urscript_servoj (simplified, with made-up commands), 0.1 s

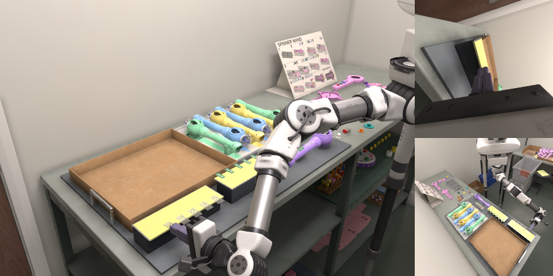R joints -19 94 -133 62 -129 105 40, 862 260 72, 69 -70 -16, 11 -12 99, 0. Torso joints 668. Base. Camera 780 923 663, 1 -89 -46, -100 -1 0
servoj([-0.3268, 1.6389, -2.3245, 1.0737, -2.2566, 1.8265, 0.6986])
rq_move(255)
set_torso([0.668])
set_base([0.000, 0.000, 0.0000])

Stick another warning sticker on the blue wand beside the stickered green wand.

servoj([-0.3177, 1.6520, -2.3157, 1.0883, -2.2493, 1.8248, 0.6946])
